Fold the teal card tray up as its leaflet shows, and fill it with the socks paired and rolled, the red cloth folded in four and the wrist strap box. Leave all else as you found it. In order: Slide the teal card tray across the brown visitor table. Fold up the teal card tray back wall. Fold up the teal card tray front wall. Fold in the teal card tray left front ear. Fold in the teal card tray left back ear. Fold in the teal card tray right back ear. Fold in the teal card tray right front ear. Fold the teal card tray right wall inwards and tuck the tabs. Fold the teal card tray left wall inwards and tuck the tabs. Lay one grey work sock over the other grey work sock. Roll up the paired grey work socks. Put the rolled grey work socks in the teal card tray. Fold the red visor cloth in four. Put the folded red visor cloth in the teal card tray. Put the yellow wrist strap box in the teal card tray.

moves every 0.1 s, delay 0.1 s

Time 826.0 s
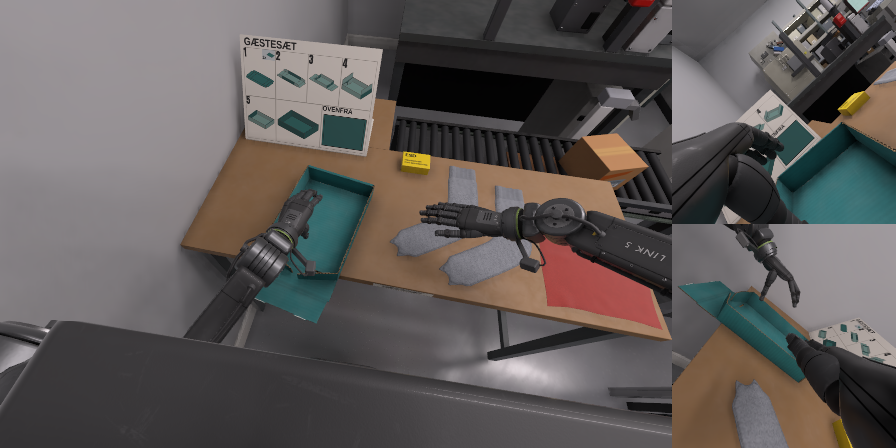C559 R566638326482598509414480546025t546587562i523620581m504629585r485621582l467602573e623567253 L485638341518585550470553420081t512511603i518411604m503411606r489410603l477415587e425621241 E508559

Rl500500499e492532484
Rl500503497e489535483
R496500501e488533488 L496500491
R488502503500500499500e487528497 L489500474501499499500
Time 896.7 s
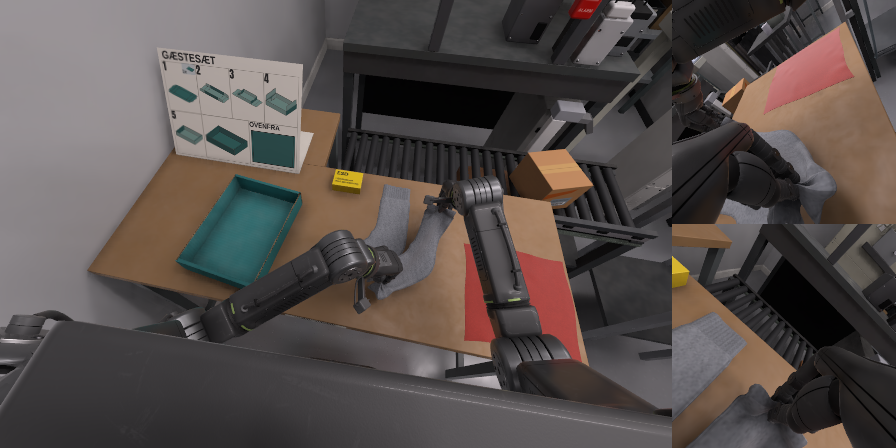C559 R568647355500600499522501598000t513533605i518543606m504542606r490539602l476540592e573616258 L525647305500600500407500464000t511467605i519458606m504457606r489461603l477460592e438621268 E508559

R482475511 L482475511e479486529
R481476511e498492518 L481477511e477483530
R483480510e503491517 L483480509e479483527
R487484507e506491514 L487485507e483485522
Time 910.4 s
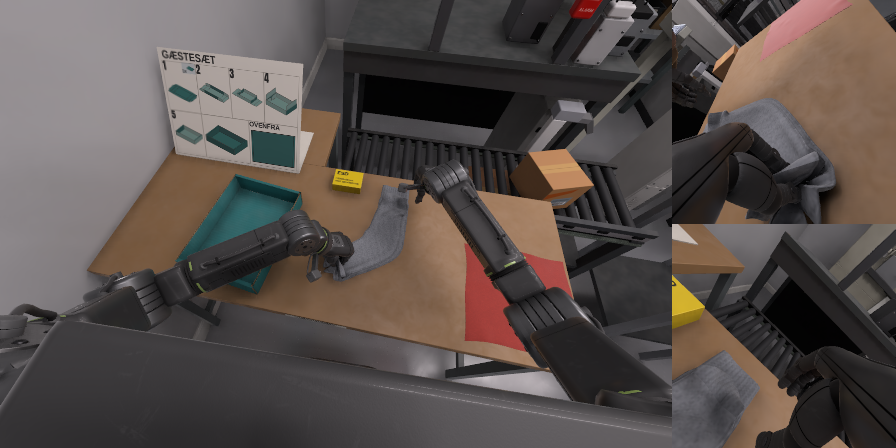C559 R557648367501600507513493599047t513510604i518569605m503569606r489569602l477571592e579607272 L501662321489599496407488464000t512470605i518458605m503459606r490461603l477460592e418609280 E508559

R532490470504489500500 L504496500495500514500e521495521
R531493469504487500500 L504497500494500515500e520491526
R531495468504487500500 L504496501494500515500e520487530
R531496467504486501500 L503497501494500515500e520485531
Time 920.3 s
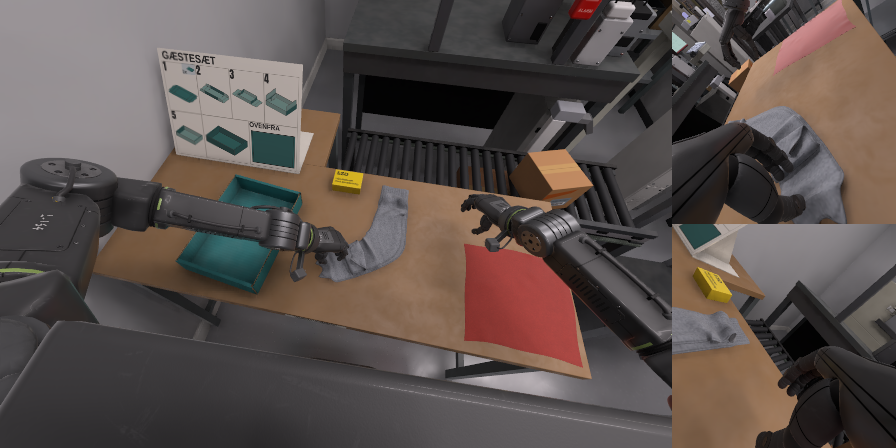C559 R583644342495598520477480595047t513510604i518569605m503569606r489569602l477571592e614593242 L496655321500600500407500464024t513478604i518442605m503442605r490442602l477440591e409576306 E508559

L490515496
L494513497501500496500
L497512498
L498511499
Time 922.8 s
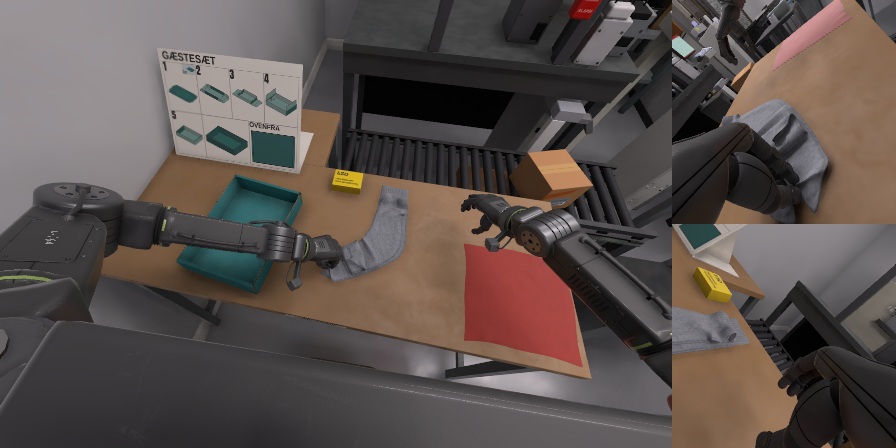C559 R583644343495598520478480595047t513510604i518569605m503569606r489569602l477571592e614593242 L496663321505600502407506464000t512471606i518458605m503460606r489461602l476458592e409582303 E508559

Lt502478492i499509496m501506497
Lt505463481i498515492m501510494
Lt507453471i497520488m502514492
hold
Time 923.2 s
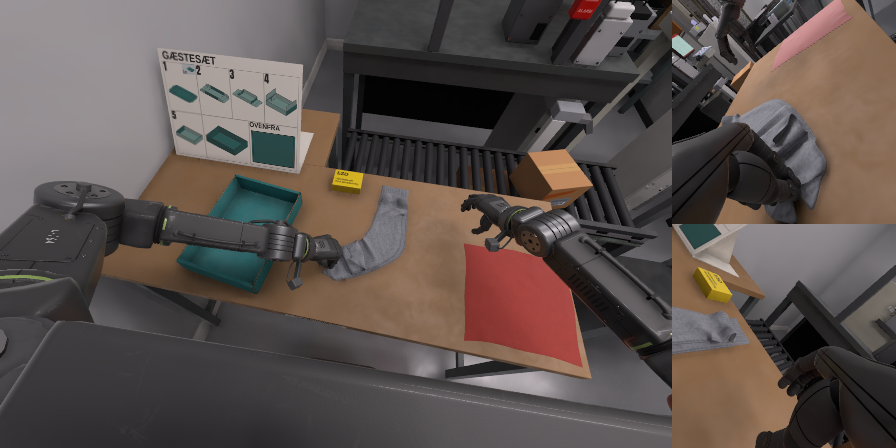C559 R583644343495598520478480595047t513510604i518569605m503569606r489569602l477571592e614593242 L496663321505600502407505464000t512467606i518464603m504459606r489462602l477460592e409582303 E508559

hold
Lt508461473
hold
hold
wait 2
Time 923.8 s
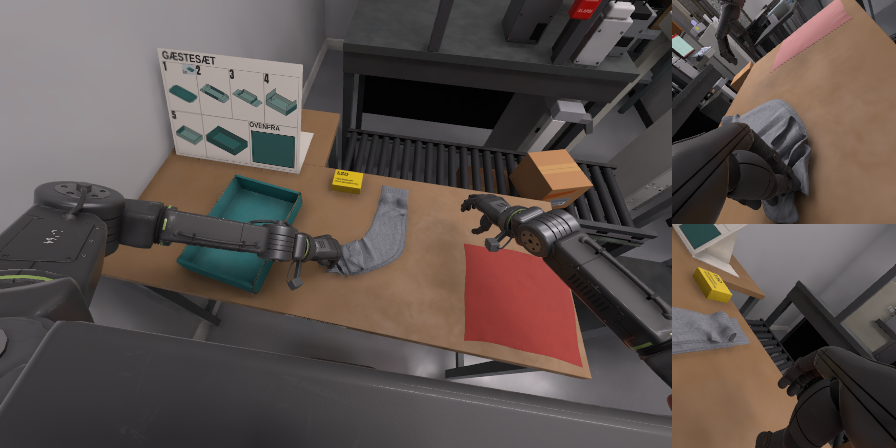C559 R583644343495598520478480595047t513510604i518569605m503569606r489569602l477571592e614593242 L496663321505600502407505464000t511460604i518463604m502459606r489462602l477460592e409582303 E508559

hold
hold
hold
Lt508462474
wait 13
L499500499500500502500
L500498499499500503500e505493508
L501494499498500505500
L502490500497500507500
L503487500497500509500
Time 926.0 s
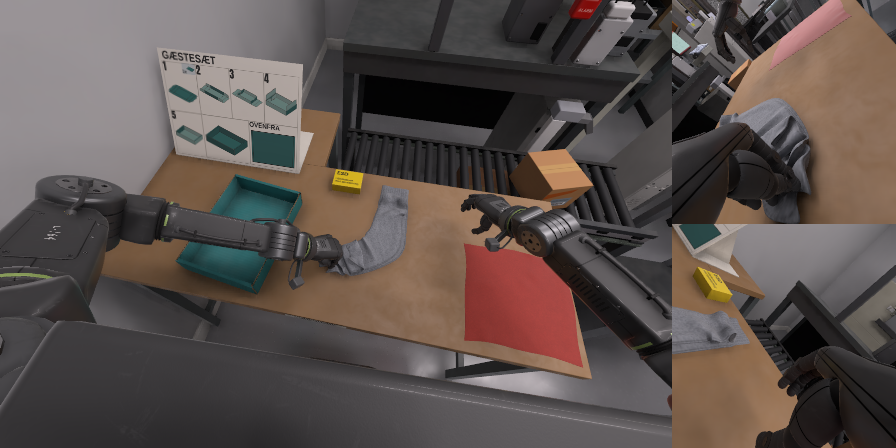C559 R583643343495598520478480595047t513510604i518569605m503569606r489569602l477571592e614593242 L496663321502600501407502464000t511459604i517464603m502459606r489462602l477460592e410580304 E508559

L505485500496500510500
L506486501496500511500
L508486502495500512500
L509487502495500513500
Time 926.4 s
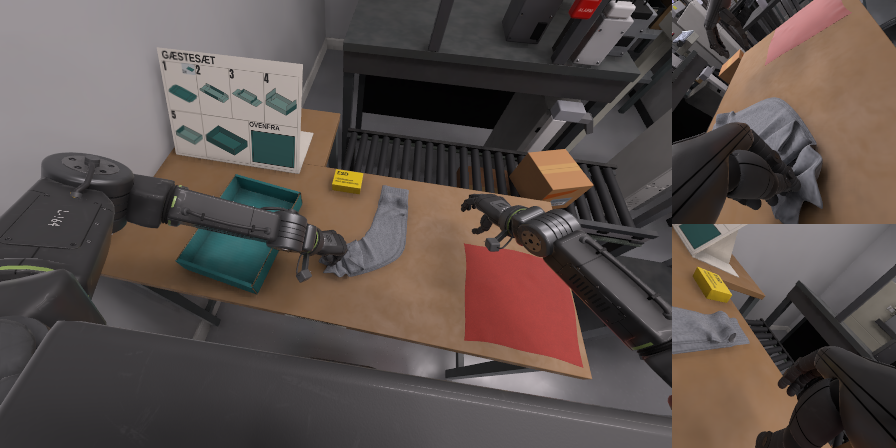C559 R583643342495598520478480595047t513510604i518569605m503569606r489569602l477571592e614593242 L498659321492600497407491464000t511459604i517465603m502458606r489462602l477460592e414575309 E508559

L511488502495500513500
L512490503495500513500
L513491504495500513500
L514493504495500513500
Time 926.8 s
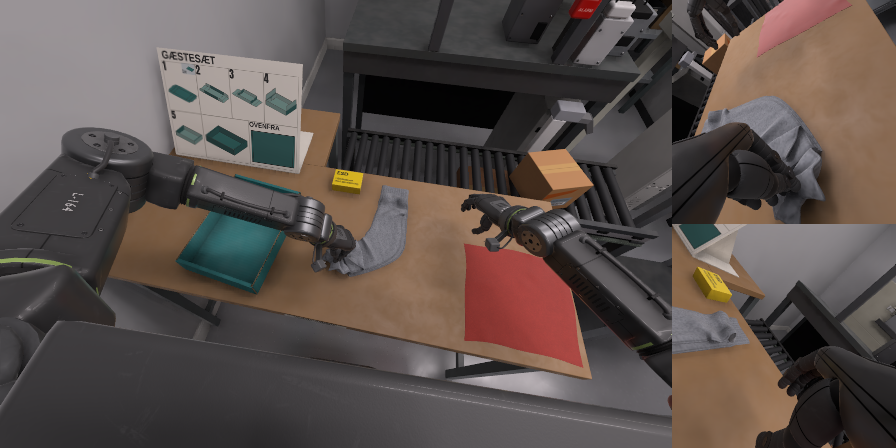C559 R583643342495598520478480595047t513510604i518569605m503569606r489569602l477571592e614593242 L500655322479597492409477465000t511458604i517465603m502458606r489462602l477460592e422570315 E508559

L515494505495500513500
L516496505495501513500e541489512
L516497505495501514500e542491510
L516499505495501514500
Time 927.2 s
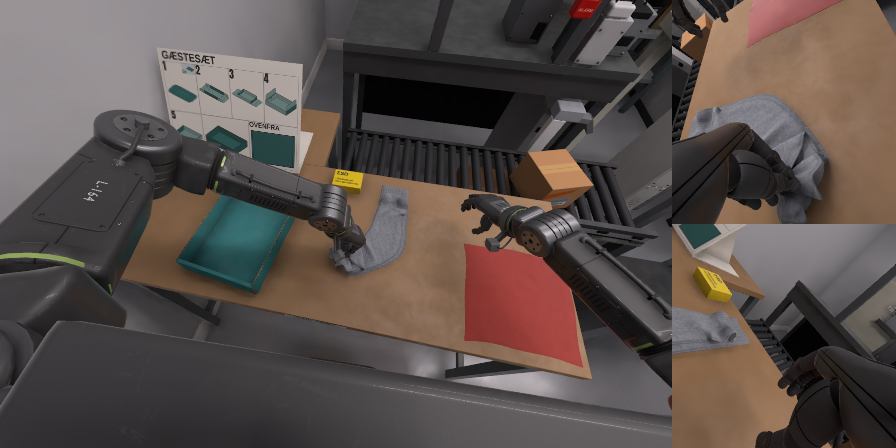C559 R583643342495598520478480595047t513510604i518569605m503569606r489569602l477571592e614593242 L504654323465593486413463467000t511458603i517466602m502458607r489462602l477460592e433567319 E508559

L515500505495500514500
L515502505495500514500
L515503505495500514500
L514504504495500513500
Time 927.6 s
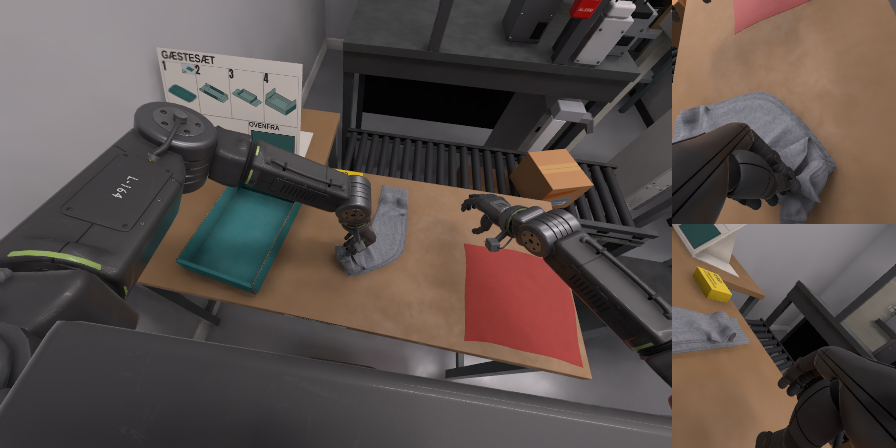C559 R583643342495598520478480595047t513510604i518569605m503569606r489569602l477571592e614592242 L509654325452586482420448470000t510458603i517466602m502458607r489462602l477460592e445566321 E508559

L513505504496500512500
L512506503496500511500
L511507503497500510500
L510507503497500509500t508465475i497516490
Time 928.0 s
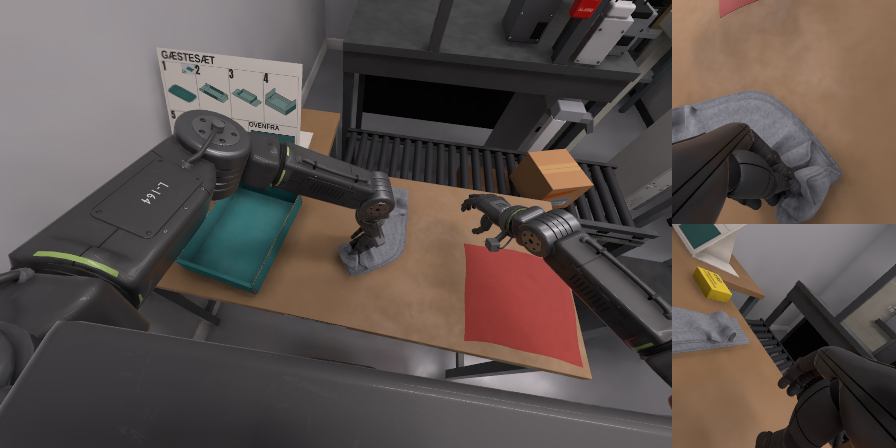C559 R583643342495598520478480595047t513510604i518569605m503569606r489569602l477571592e613592242 L512655326442579478427438472000t510457603i517466602m502457607r489462602l477460592e456568320 E508559

L509508502497500509500
L508506502498500507500
L506505501498500506500
hold
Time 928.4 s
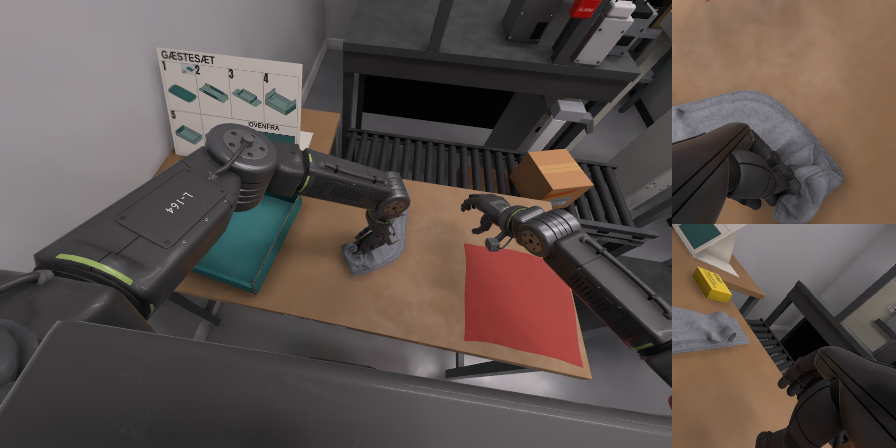C559 R583643342495598520478480595047t513510604i518569605m503569606r489569602l477571592e613592242 L515657327434571475434430475000t510457603i517466602m502457607r489462602l477460592e465571317 E508559

hold
L500500499
hold
hold
hold
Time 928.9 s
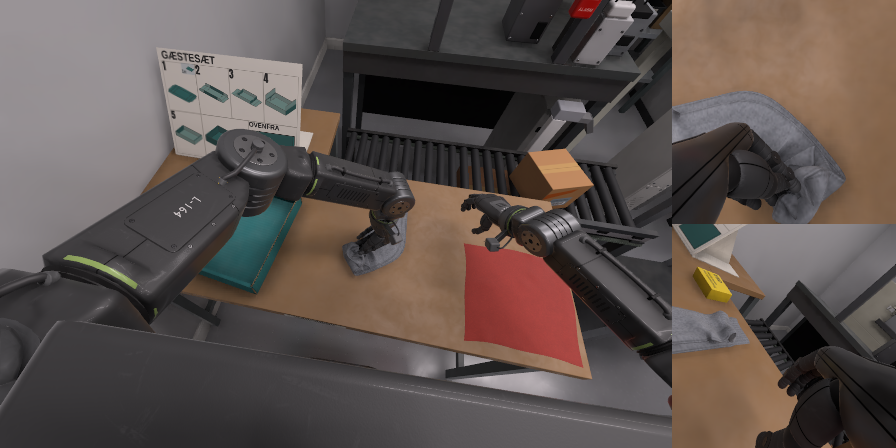C559 R583643342495598520478480595047t513510604i518569605m503569606r489569602l477571592e613592242 L516658328433569474435428475000t510457603i517466602m502457607r489462602l477460592e468573316 E508559

L499500499501500498500
L500501500502500496500
L500501500503500492500
L501502500504500490500
L502502500504500488500
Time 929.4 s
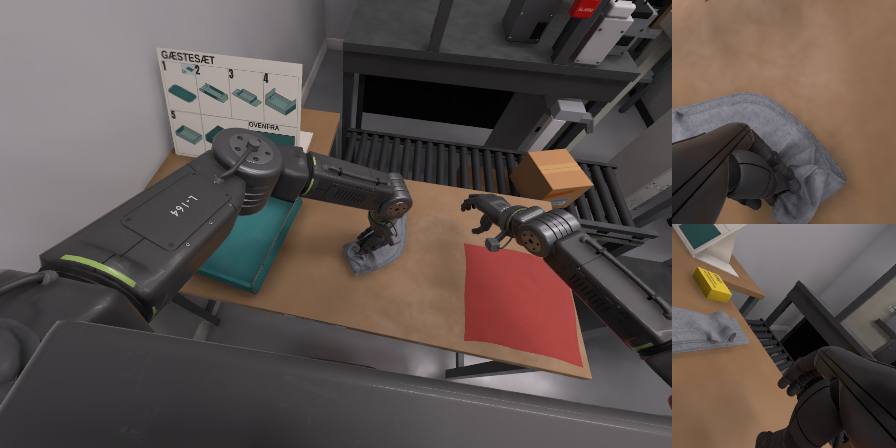C559 R583643342495598520478480595047t513510604i518569605m503569606r489569602l477571592e613592242 L516658328436573476432431474000t510457603i517466602m502457607r489462602l477460592e467572317 E508559

L502503500504500488500
L501503500504500489500
L501502500503500491500
hold
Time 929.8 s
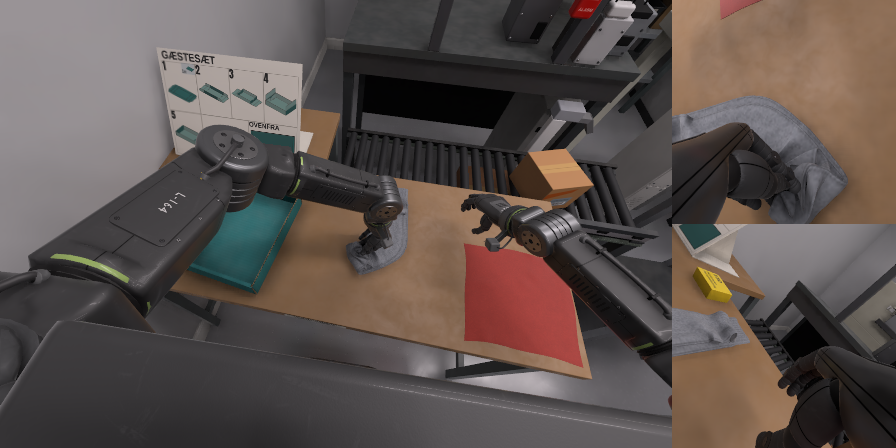C559 R583643342495598520478480595047t513510604i518569605m503569606r489569602l477571592e614592242 L517660328445581479425441471000t510457603i517466602m502457607r489462602l477460592e461572318 E508559

hold
hold
hold
L499500499501500499500t508466476
L499499499t506477485i499507495m502509494r500495501l499496501
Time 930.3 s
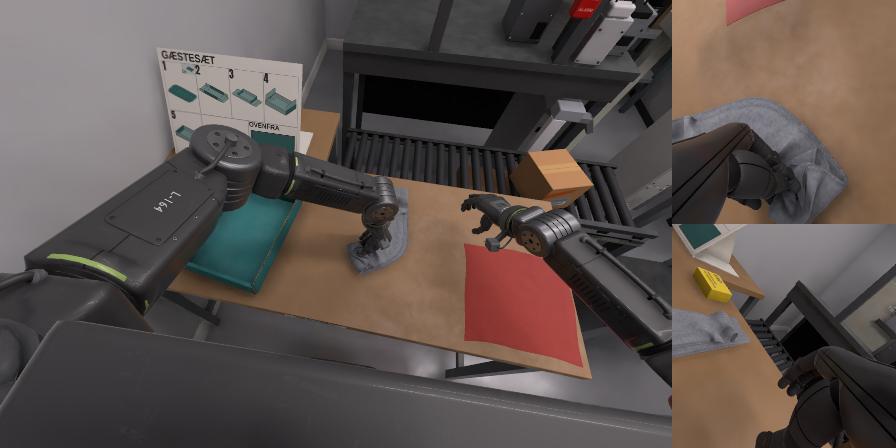C559 R583643342495598520478480595047t513510604i518569605m503569606r489569602l477571592e614592242 L518660328448583480423444471000t510457603i517466602m502457607r489462602l477460592e459572318 E508559

L499499500t503501498i501490503m501496498r499490501l499488501
L499498500501500499500t502519501i501481503m501488498r500483500l500483500
L500498500501500498500t503524502m501488499r500488500l500485500
Lt503529504i501484503m502489499r501492499l501492499
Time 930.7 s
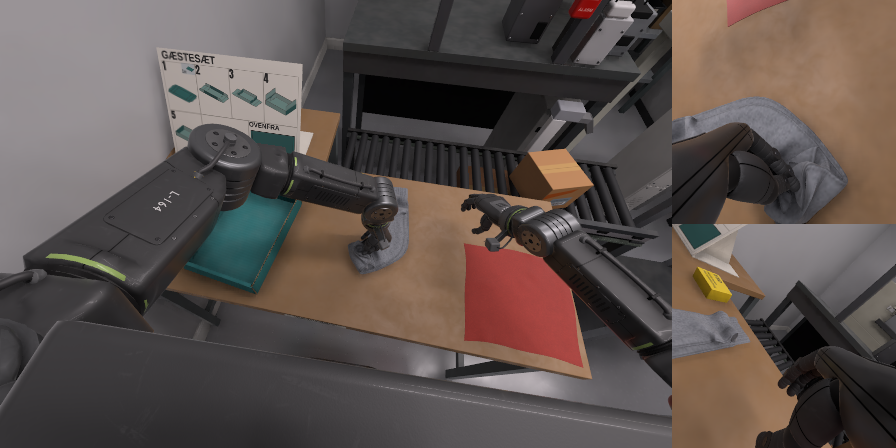C559 R583643342495598520478480595047t513510604i518569605m503569606r489569602l477571592e614592242 L518660328448583480422445470000t510456600i517464601m502452605r489453603l476450593e459572318 E508559

L500498500t503517503i500485503m502492500r500495500l501496499
L500498499500500498500t500504501i499489502m502495500r500497500
Lt500498500i499489501l500499500
Lt500497500i500491501
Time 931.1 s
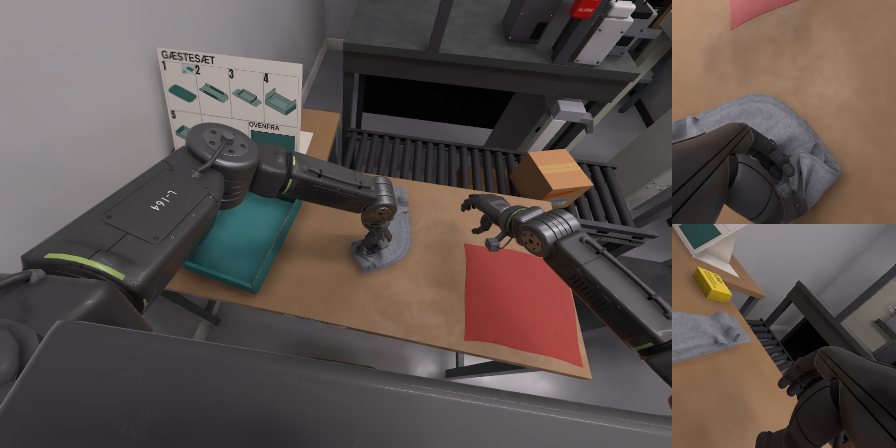C559 R583643342495598520478480595047t513510604i518569605m503569606r489569602l477571592e614592242 L518659329450584481421446470025t513481605i518447605m504441605r489444602l477442591e458572319 E508559

Li500492501m501500500
Lt500497500i500495501m500498500r500501500l500502500
Lt501490498i500502500m499501500r500503500l500503500
Lt501483495i500507498m499504499
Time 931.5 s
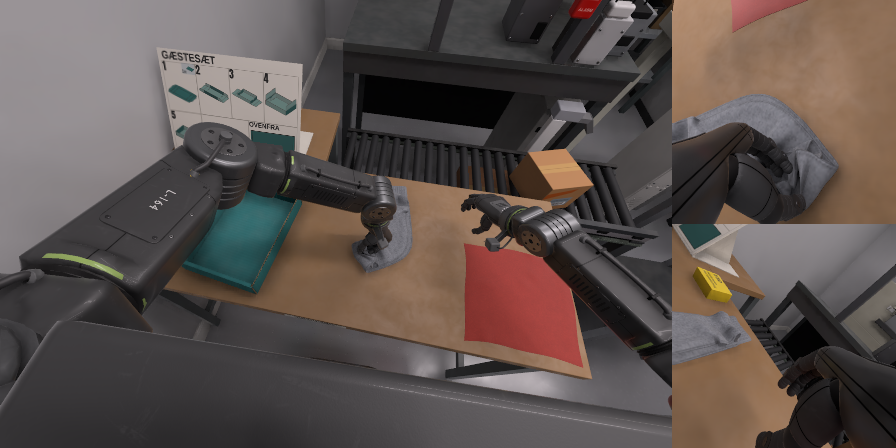C559 R583643342495598520478480595047t513510604i518569605m503569606r489569602l477571592e614592242 L518659329451585481421447470024t513477605i517444605m505438605r489444602l477442592e458572319 E508559

Lt501482494i500508498m499505499
Lt501491497i500505499r500501500l500502500
L499497500501500499500t500501500i500501500r500502500l500502500
L500494500502500497500t500504502i500499501m500500501l500502500
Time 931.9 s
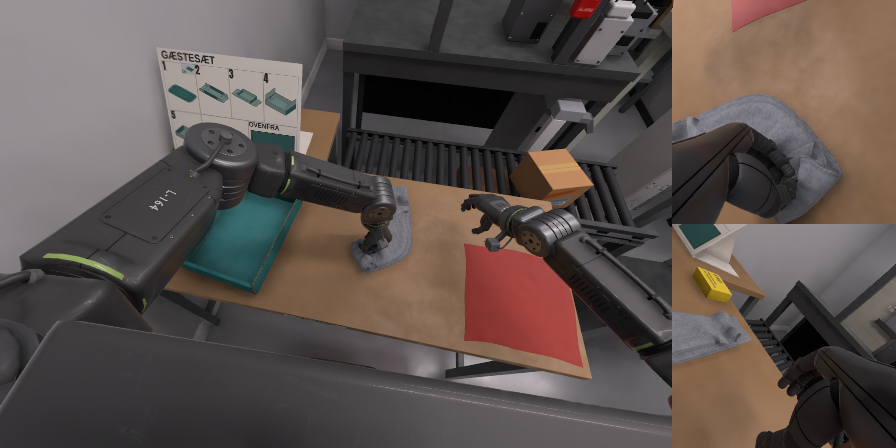C559 R583643342495598520478480595047t513510604i518569605m503569606r489569602l477571592e613592242 L518659328451585481421447470004t514463601i517450604m503443604r489447602l477445592e458572319 E508559

L501489500503500493500t499506502i500498501l500502500
L502485500504500489500t499505502r500501500
L500484500506500485500t500504502r500501500
L498484499507500482500t500503501l500501500
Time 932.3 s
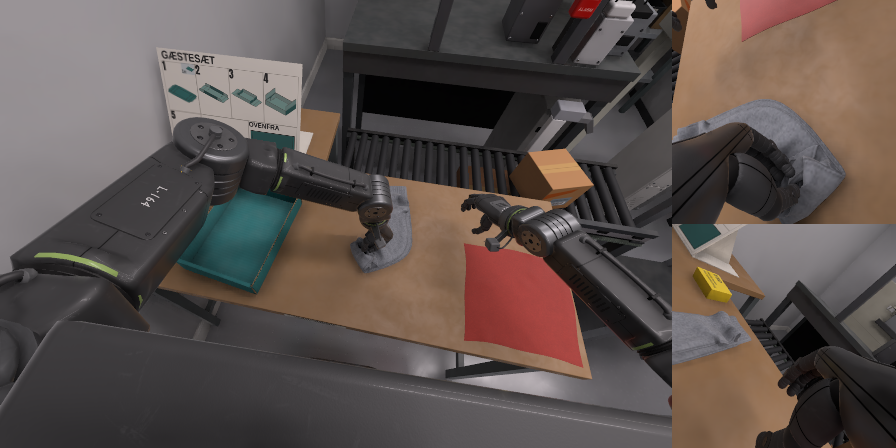C559 R583643342495598520478480595047t513510604i518569605m503569606r489569602l477571592e613592242 L519657329455588483418452469010t513468603i517449604m503443605r489448602l477447592e455570319 E508559

L495485498507500480500i500499501r500501500
L493487497507500479500t500506501i500497501m500502500r500497500l500497500
L492489496508500479500t500507501i500495500m500501500r500494500l500494500
L490491495508500479500i500496500
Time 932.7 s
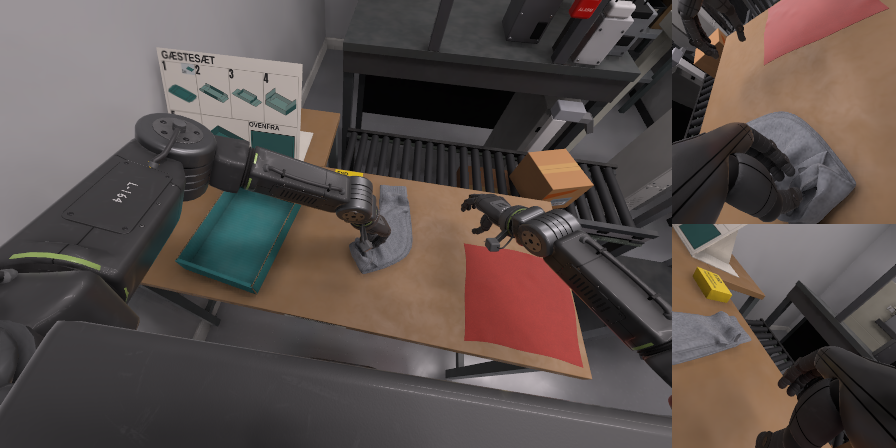C559 R583643342495598520477480595047t513510604i518569605m503569606r489569602l477571592e614592242 L519652329475597491410474466015t513473604i517447605m503444605r489448602l477446592e444569320 E508559

L490491495508500479500m500499500
L490492495507500479500
L491493496507500482500
L492494496505500485500
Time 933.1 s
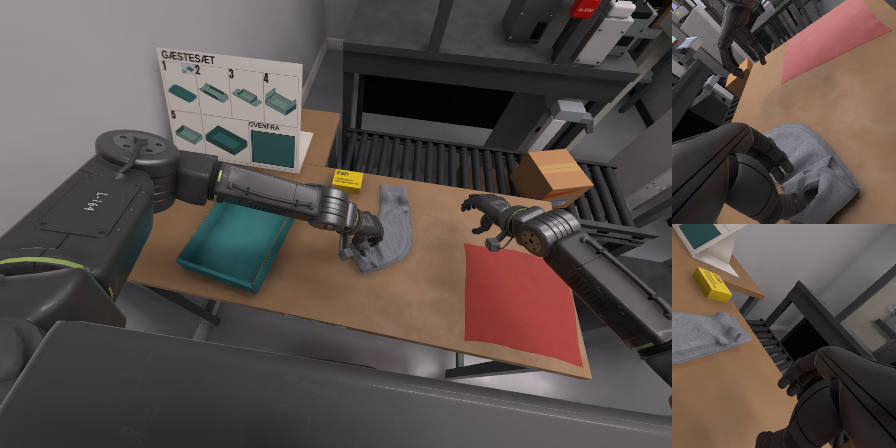C559 R583643342495598520477480595047t513510604i518569605m503569606r489569602l477571592e614592242 L517650328494600498407494464022t513477605i517443605m503443605r489443602l477442592e431572317 E508559

L494496497504500490500
hold
hold
hold
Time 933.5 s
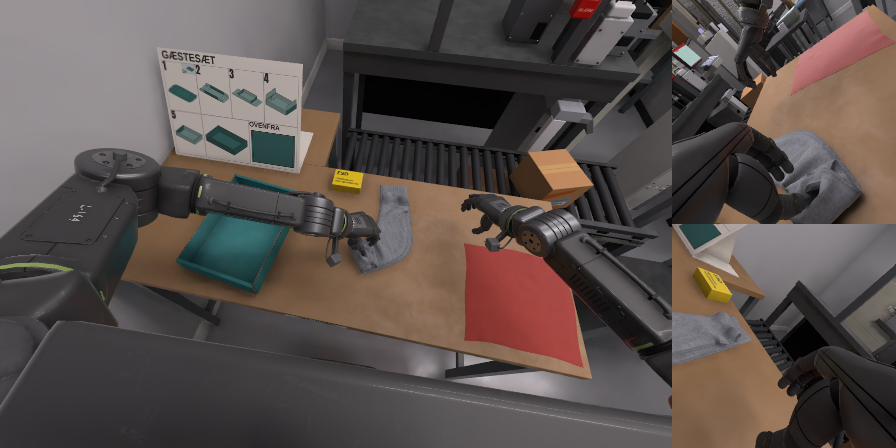C559 R583643342495598520477480595047t513510604i518569605m503569606r489569602l477571592e614592242 L516649328507600503407508464022t513478605i517443605m503443605r489443602l477442592e423577313 E508559

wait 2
L499503498500500499500t500505500i500496500m500496500r500496500l500495500
L498507497t500509500i500492500m500492500r500491500l500491500
L497512495501500497500r500492500
L497516494501500497500
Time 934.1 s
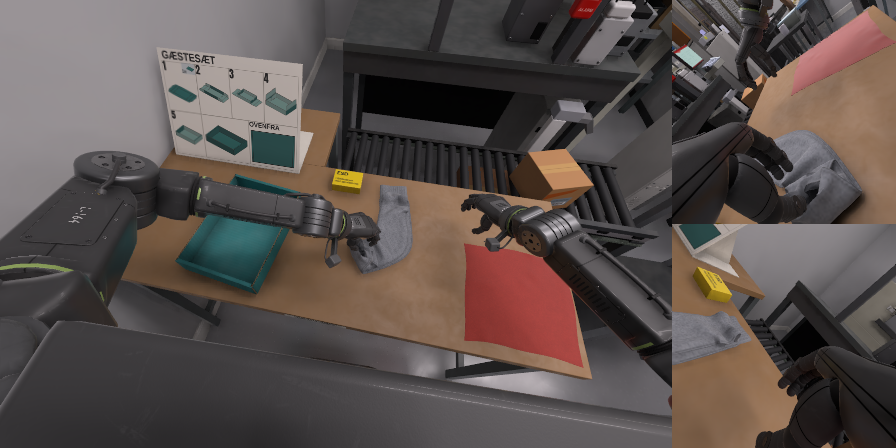C559 R583643342495598520478480595047t513510604i518569605m503569606r489569602l477571592e614592242 L516649328508600503407509464029t513481605i517440605m503440605r489439602l477437592e422577312 E508559

L497519493502500496500
L497519494
L498517495501500497500
L498515496501500498500
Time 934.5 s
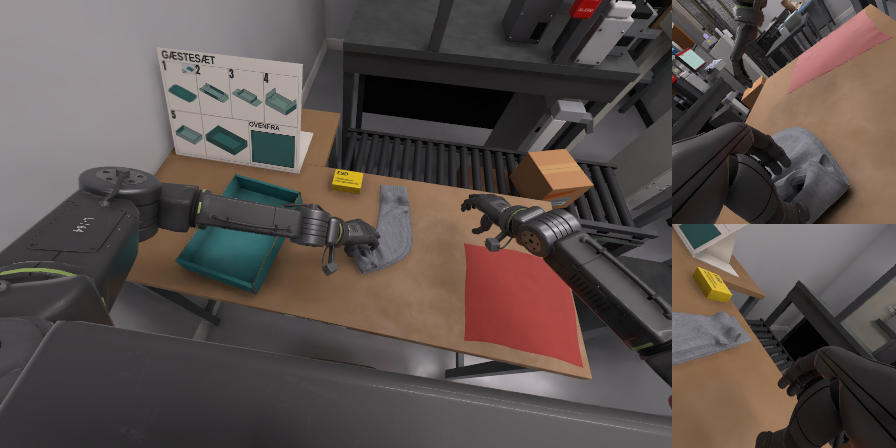C559 R583643342495598520478480595047t513510604i518569605m503569606r489569602l477571592e614592242 L516655326512599505407513465038t513486605i517435605m503435605r489434602l477433592e421583309 E508559

L498513497
L499511498
L499510499
L499510499
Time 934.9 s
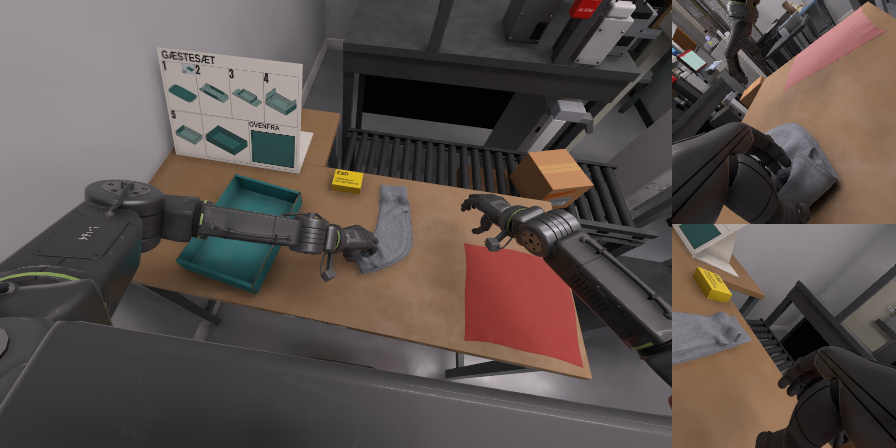C559 R583643342495598520478480595047t513510604i518569605m503569606r489569602l477571592e614592242 L515659325513599505408514465039t513486605i517435605m503435605r489434602l477433592e421586307 E508559

L499508499
L499506499
hold
hold
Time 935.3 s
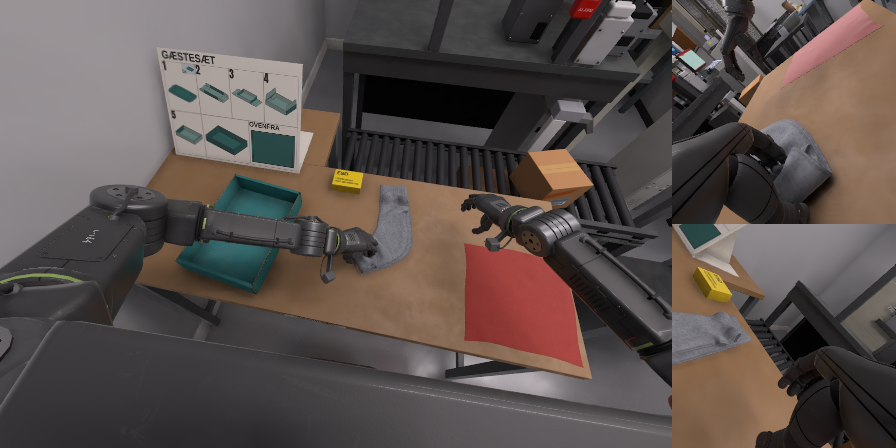C559 R583643342495598520478480595047t513510604i518569605m503569606r489569602l477571592e614592242 L515662325513599505408514465039t513486605i517435605m503435605r489434602l477433592e422588306 E508559

hold
L500501500501500499500t500497500i500503500m500502500r500503500l500503500
L501501500501500497500t500491500i500508500m500508500r500509500l500508500
L502501501501500496500t500488500i500512500m500512500r500512500l500512500
L502501500501500496500t500488500i500512500m500512500r500512500l500512500
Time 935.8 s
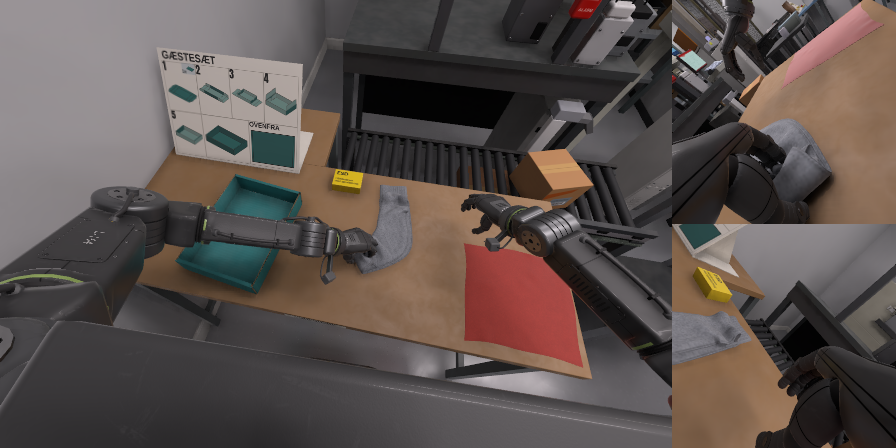C559 R583643342495598520478480595047t513510604i518569605m503569606r489569602l477571592e614592242 L515662325514599506408515465037t513485605i517436605m503436605r489436602l477434592e422588306 E508559

L503501501502500495500t500496500i500505500m500503500r500505500l500505500
L502501501502500495500t501484495i500509498m500504499r500505500l500505500
L502502501503500494500t503470486i499517494m500508497r500505500l500505500
L503501501503500493500t505462478i499522490m501512495
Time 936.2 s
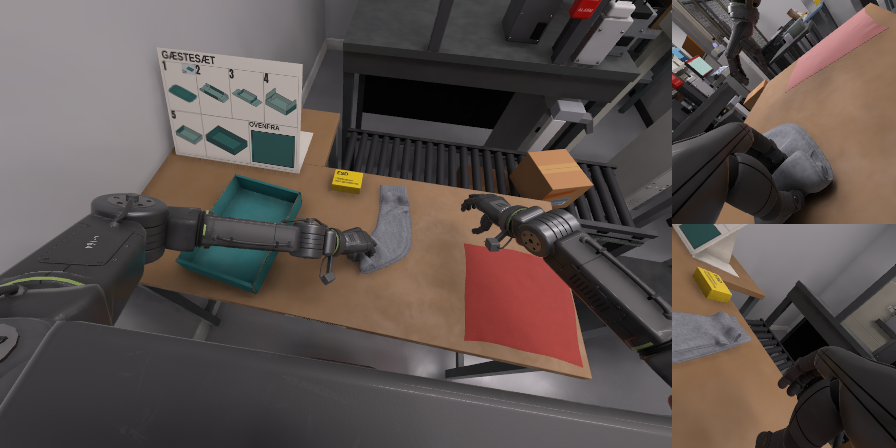C559 R583643343495598520478480595047t513510604i518569605m503569606r489569602l477571592e614592242 L517662326519598507408521465014t513473604i518447605m503446605r489448602l477446592e421590304 E508559

L503501500503500492500t505469481
L502501500504499490500i499520491m501511496r500502500l500502500
L502502500505500487500i498520491
L501502500506500485500t504471482r500502499l500502500
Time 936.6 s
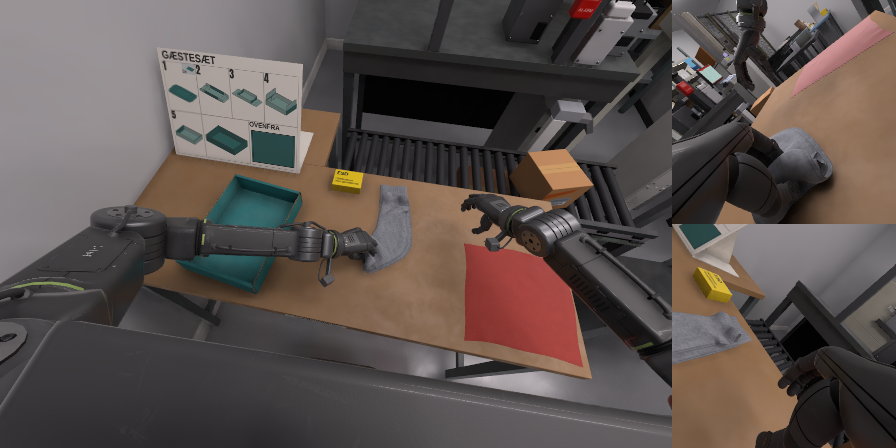C559 R583643343495598520478480595047t513510604i518569605m503569606r489569602l477571592e614592242 L518662326527596510410529466003t514465602i519449605m504449604r489452603l477451592e420594300 E508559

L500502500505500488500t503473484i498519492r500503499
L499501500t504476487i500518493m500509496
Lt503478489i501517494m500509497l500501500
Lt503480490i500516494m500508497
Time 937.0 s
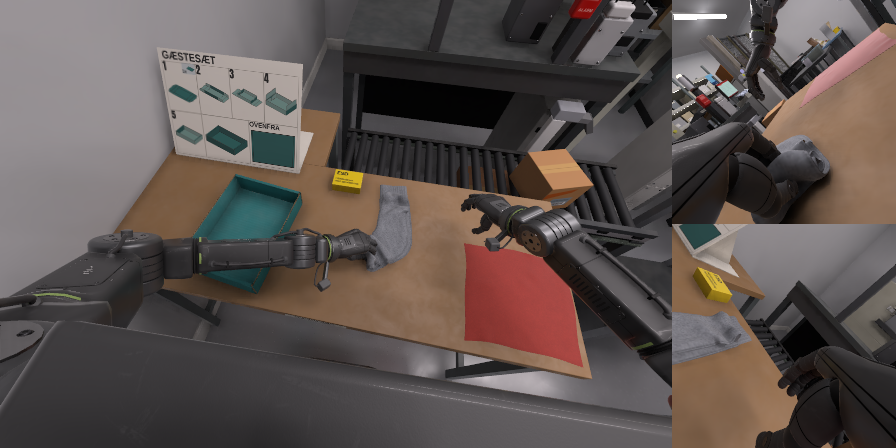C559 R583643343495598520477480595047t513510604i518569605m503569606r489569602l477571592e614592242 L519662327538591514414541468003t513465602i516449605m504449605r489454602l477453592e418600293 E508559

Lt502482492i501515495
Lt502484493i499513495m500507497r501502500l500501500
Lt501487495i500511496m500506498
L500499499499500502500t501489496i499510497
L501498500498500506500t501490496m500505498
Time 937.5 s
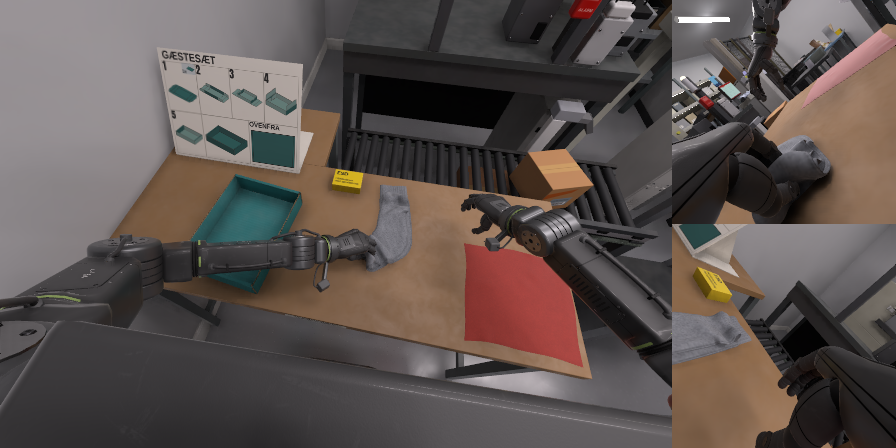C559 R583643343495598520478480595047t513510604i518569605m503569606r489569602l477571592e614593242 L519662327540591515415542468004t513466603i517449605m504450605r490455602l477454592e418601292 E508559

L502496500496500510500t501490496i500509497
L502495501495500514500t501491497e513471534
L502494501494500517500i500508497
L502494501493500518500m500504499
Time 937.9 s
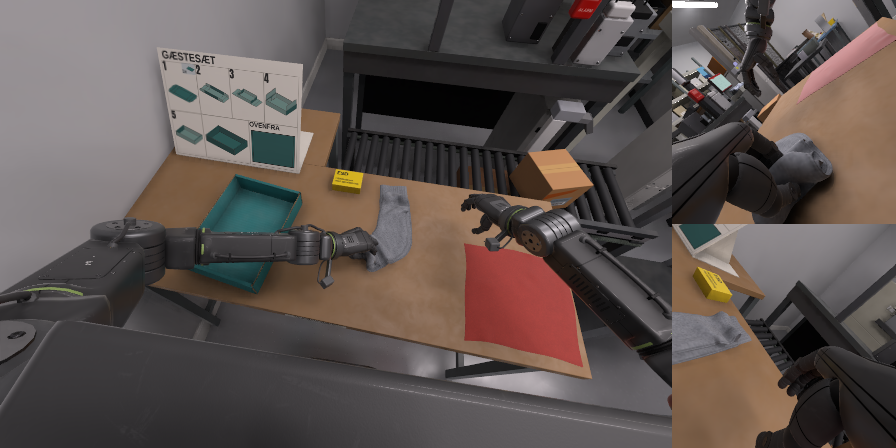C559 R583643343495598520478480595047t513510604i518569605m503569606r489569602l477571592e614593242 L519662327531595512412533466005t514468603i518450605m503450605r490456602l477454592e419597298 E508559

L501494500493500519500
L501494499492499519500
L501494498492499519500t500491497i500507498
L501494498492499519500i500506498
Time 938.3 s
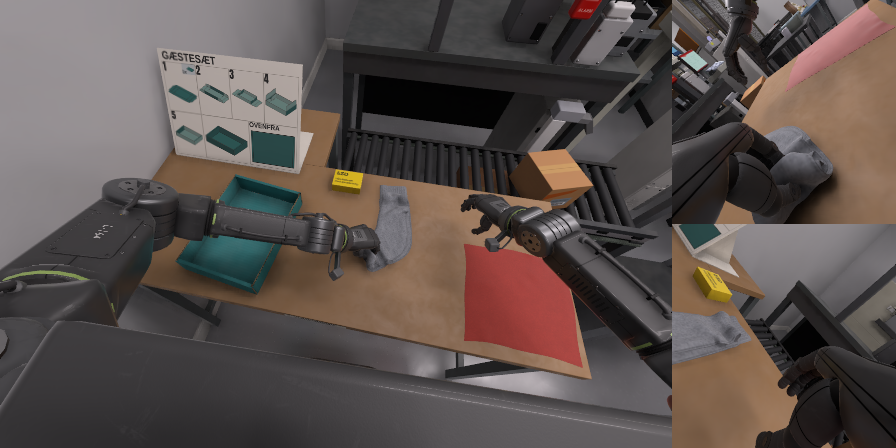C559 R583644342495598520478480595047t513510604i518569605m503569606r489569602l477571592e614593242 L519661327512599505408513464005t514468604i518451605m503451605r490456602l477454592e425587308 E508559

L500494498493499520500t500492498m500503499
L500494497493498520500t500493498i499505499
L500495497492498519500m500502499l500501500
L501496496492498519500t500495498i499504499r500501500
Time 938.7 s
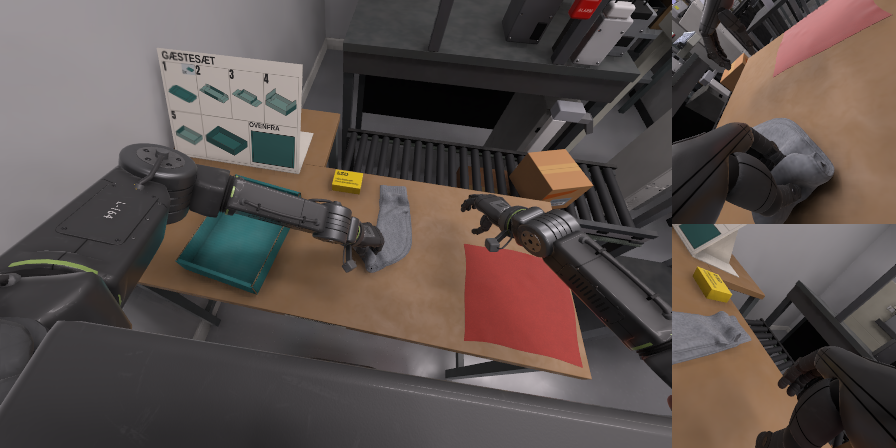C559 R583644342495598520478480595047t513510604i518569605m503569606r489569602l477571592e614593242 L519659326492600497408491462005t513469604i518451605m503451605r490456602l477454592e434578316 E508559

L501497496492498518500t500496499
L502496496492498518500t500497499i500503499
L501497496492498518500m500501500
L501498496492498518500t500497500i500502500
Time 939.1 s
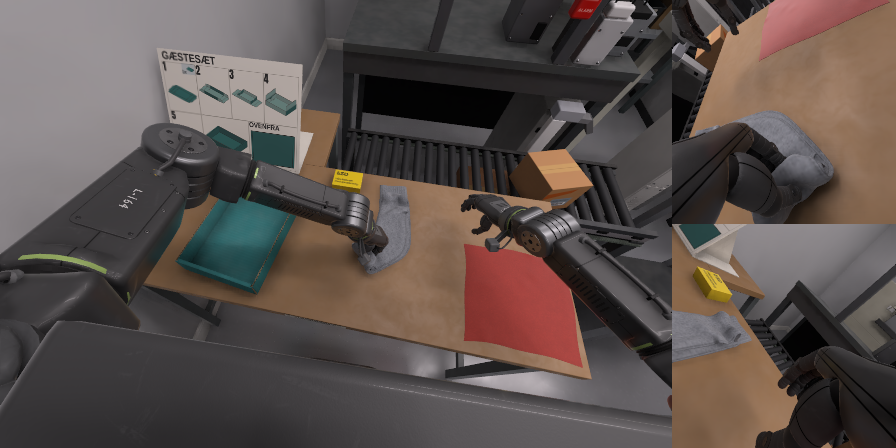C559 R583644342495598520478480595047t513510604i518569605m503569606r489569602l477571592e613593242 L519658325474596488412471462006t513470604i517452605m503452605r490457602l477455592e444572319 E508559

L501499496492498518500
L502499496492498518500t500498500
L502500496492498518500t500497499r500502500l500501500e536499497
L502500496492498518500m500502500l500502500
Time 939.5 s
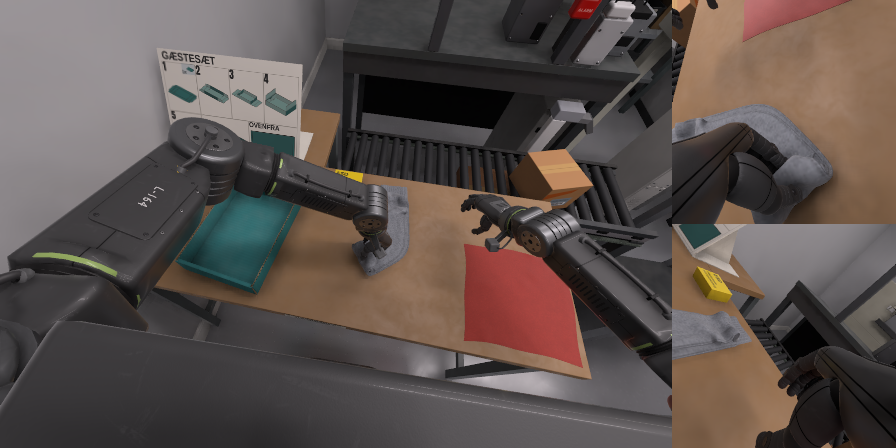C559 R583644342495598520478480595047t513510604i518569605m503569606r489569602l477571592e613593242 L519658324457588479421452463006t513471605i517452606m503452605r490457602l477455592e453570319 E508559

L502501496492498518500
L502501496492498518500
L502502496491497518500e533518486
L503503497491497518500e533523481
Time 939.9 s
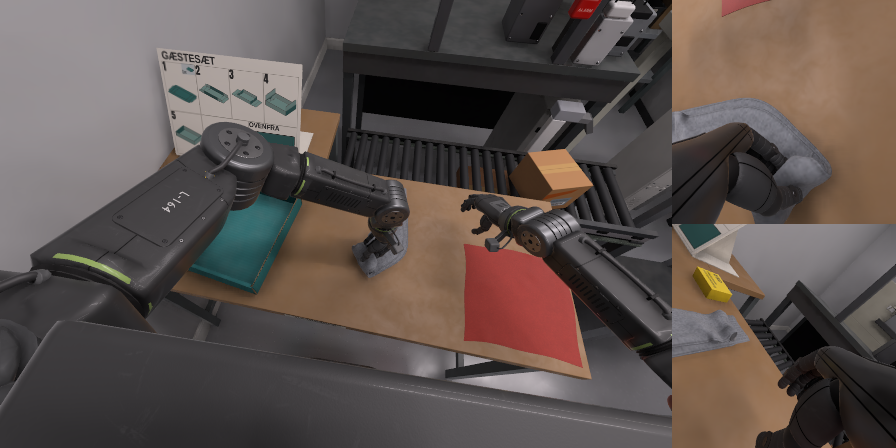C559 R583644342495598520478480595047t513510604i518569605m503569606r489569602l477571592e613593242 L519658323441576471432435466006t513471605i517452606m503453606r490458602l477457592e463571318 E508559

L503504497491497517500
L503504497491498517500
L502504496492498515500
L502503497494499512500e538507478
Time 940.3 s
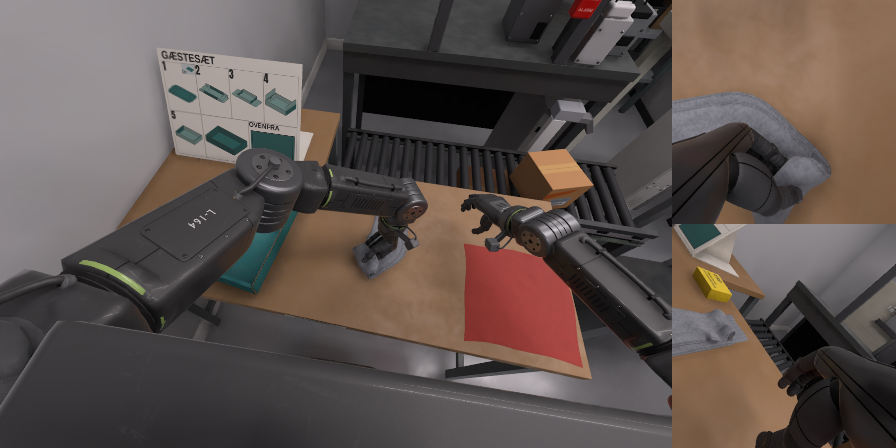C559 R583643342495598520478480595047t513510604i518569605m503569606r489569602l477571592e613593242 L520659322431563463445422471006t513471605i517452606m503453606r490458602l477457592e474577312 E508559

L501501498
hold
hold
hold
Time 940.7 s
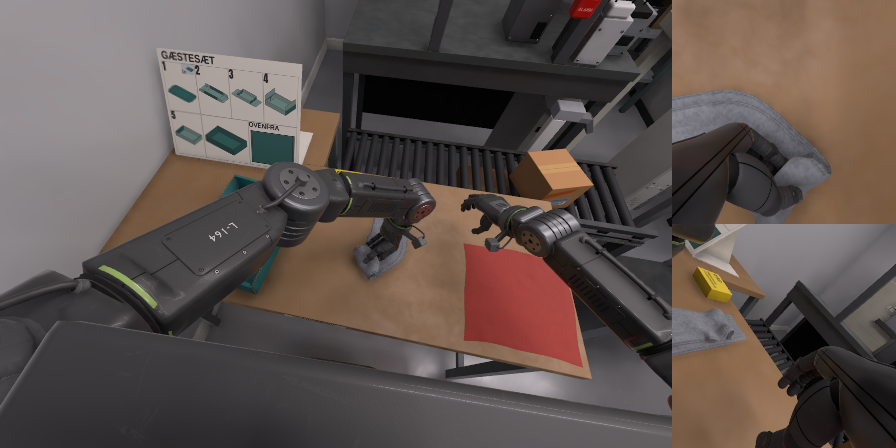C559 R582643342495598520478480595047t513510604i518569605m503569606r489569602l477571592e613593242 L520659322426553459454415475006t513471605i517452606m503453606r490458602l477457592e482579307 E508559

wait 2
L499499499
L499498499501499498500t500499500i500499500m500498500r499496500l499496500
L499497499t500504500i500494500m500493500r499490500l499491500
L499496499502500497500t500507500i500491500m500490500r500486500l499485500e491500505
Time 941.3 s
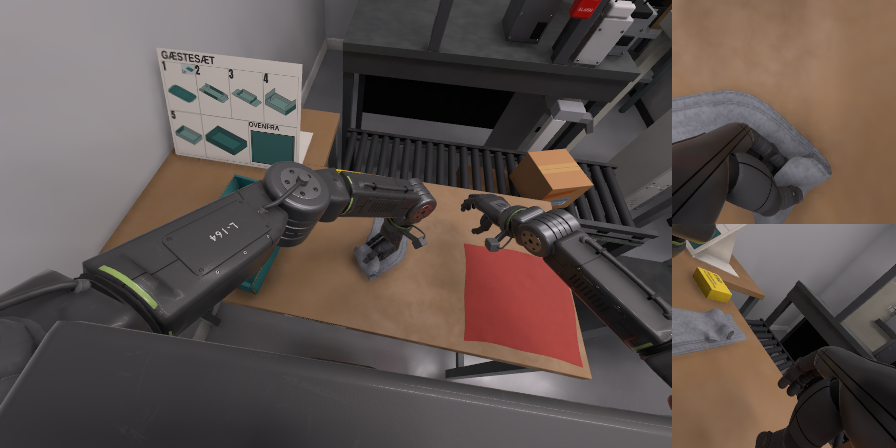C559 R582643342495598520478480595047t513510604i518569605m503569606r489569602l477571592e613593242 L520659322426554459453416474007t513471605i517451606m503452606r489457602l477455592e483579307 E508559

L500496499502500497500t500508499i500492499r501491500l500488500e491501504
L500496500502500497500i500495500m500495500r501492500l500492500e491502503
L500497500502500497500t500502500m500497500l501496500e492502503
L500497500501500497500m501497500l500498500e493503502
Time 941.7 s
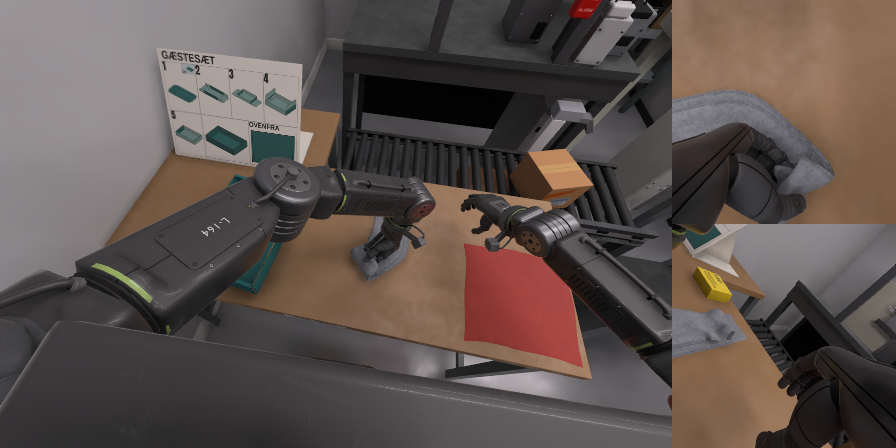C559 R583643342495598520478480595047t513510604i518569605m503569606r489569602l477571592e613593242 L521658322428557460451418472023t513479604i517443605m503443605r490444602l477442592e480578309 E508559

L499497499501500497500e490503502
L499497499501500497500m500499500
L499497499
Lm500501500
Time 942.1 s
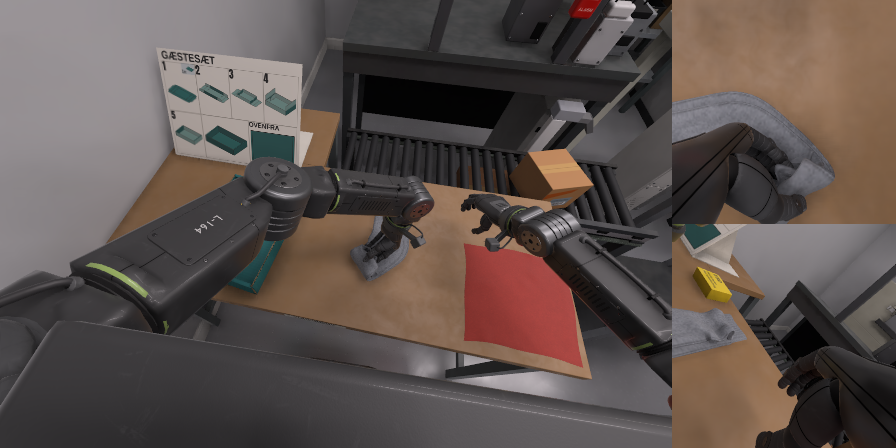C559 R583643342495598520478480595047t513510604i518569605m503569606r489569602l477571592e613592242 L521658322429559461448419472024t513479605i517443606m504441605r490442602l477440592e477579310 E508559

Lm500501500
hold
hold
hold
